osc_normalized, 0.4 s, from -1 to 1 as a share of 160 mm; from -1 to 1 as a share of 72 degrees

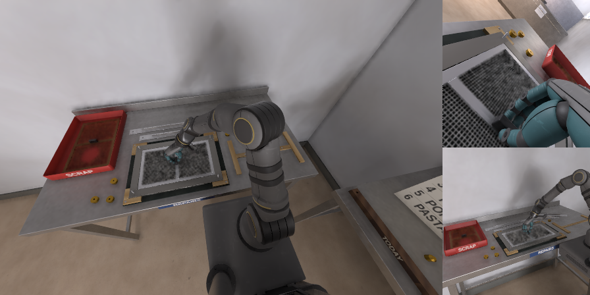R 402 283 31, 0 4 -100, -2 100 4, 10, tips 13 27 104, 20 50 106, 5 50 105. Base. Head -12 54. Camera 11 145 629, 57 -12 -81, -20 -98 0

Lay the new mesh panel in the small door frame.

[0.113, 0.000, 0.192, -0.004, 0.003, -0.110, 0.37, 0.000, -0.048, 0.003, 0.000, 0.047, 0.000, 0.000, 0.053, 0.002, 0.000, 0.000, 0.000, 0.000, 0.000]
